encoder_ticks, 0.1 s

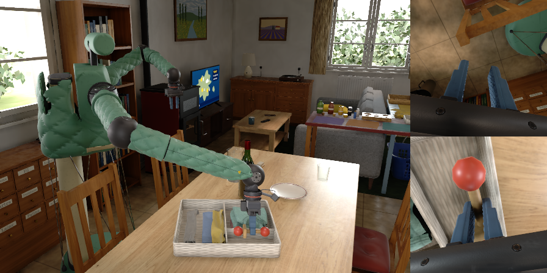R joints 99 93 -119 76 78 -72 11, 500 -1019 89, -11 -25 -96, -38 -88 27, 13. L joints 117 45 -111 133 103 -76 3, 540 114 332, 0 0 -100, -99 -17 0, 29. Torso joints 698. Base. Camera -78 -1997 811, 35 89 -30, 93 -37 0
3177,3104,690,2911,2934,1226,2173,13,3381,2555,785,3561,3222,1180,2085,29,698,0,0,2048

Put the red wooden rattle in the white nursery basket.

3145,3084,671,2888,2957,1273,2171,0,3381,2555,785,3561,3222,1180,2085,29,698,0,0,2048
